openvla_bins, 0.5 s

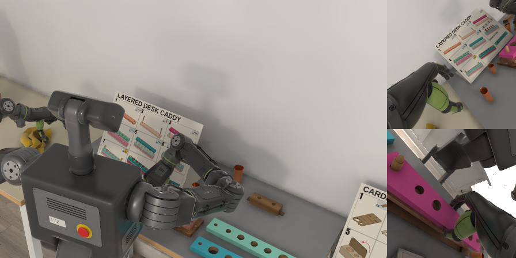R -146 244 1826, -30 71 63, -54 42 -73, 51, tips 14 13 124, 23 79 125, 6 80 125, -10 43 56, -22 41 51. L -529 11 1920, 28 69 66, -80 55 -25, 70, tips 15 -5 124, 24 -89 125, 6 -90 125, -10 -40 66, -21 -39 59. Base. Camera 1300, 4 -82 -57

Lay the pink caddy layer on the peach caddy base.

128 136 134 128 128 128 97 128 128 128 128 128 128 128 128 128 128 128 128 128 128 128 128 128 128 128 128 128 186 128 128 128 128 128 128 128 128 128 128 128 128 128 128 128 128 128 128
